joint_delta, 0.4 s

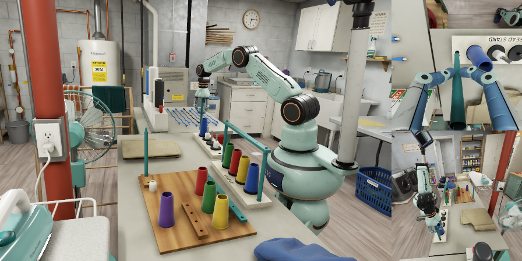R joints 69 49 61 8 68 -133, 224 -600 166, 0 0 -100, 48 88 0, 9, tips 0 -12 146, 12 7 146, -10 6 146. Torso joints 270. Base. Camera 683 919 525, -26 -92 -29, -97 25 5

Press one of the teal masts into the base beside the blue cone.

R498507512501481499491t500515492i481489488m519488486
